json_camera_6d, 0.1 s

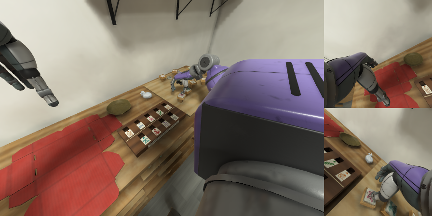R 95 -102 636, -7 69 72, -82 -46 35, 40, tips 15 21 124, 24 75 126, 6 75 126, -10 40 66. L -257 -38 232, 0 73 69, 79 42 -44, 96, tips 15 12 123, 21 -106 124, 4 -106 125, -13 -107 122. Base. Head -52 43. Camera 1240, 0 -73 -68
{"right": {"position": [0.095, -0.102, 0.636], "rotation": [-0.573, 0.565, -0.593, -0.816, -0.459, 0.351], "gripper": 0.040, "thumb": [0.015, 0.021, 0.124], "index": [0.024, 0.075, 0.126], "middle": [0.006, 0.075, 0.126], "ring": [-0.010, 0.040, 0.066]}, "left": {"position": [-0.257, -0.038, 0.232], "rotation": [0.610, -0.546, 0.575, 0.793, 0.418, -0.444], "gripper": 0.096, "thumb": [0.015, 0.012, 0.123], "index": [0.021, -0.106, 0.124], "middle": [0.004, -0.106, 0.125], "ring": [-0.013, -0.107, 0.122]}, "base": [0.000, 0.000, 0.000], "head": [-0.916, 0.754]}

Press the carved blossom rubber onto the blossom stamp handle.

{"right": {"position": [0.095, -0.091, 0.647], "rotation": [-0.573, 0.557, -0.602, -0.815, -0.465, 0.346], "gripper": 0.042, "thumb": [0.015, 0.017, 0.125], "index": [0.024, 0.075, 0.126], "middle": [0.006, 0.075, 0.125], "ring": [-0.010, 0.040, 0.066]}, "left": {"position": [-0.257, -0.040, 0.234], "rotation": [0.609, -0.544, 0.576, 0.793, 0.416, -0.445], "gripper": 0.096, "thumb": [0.015, 0.012, 0.123], "index": [0.021, -0.106, 0.124], "middle": [0.004, -0.106, 0.125], "ring": [-0.013, -0.107, 0.122]}, "base": [0.000, 0.000, 0.000], "head": [-0.916, 0.754]}
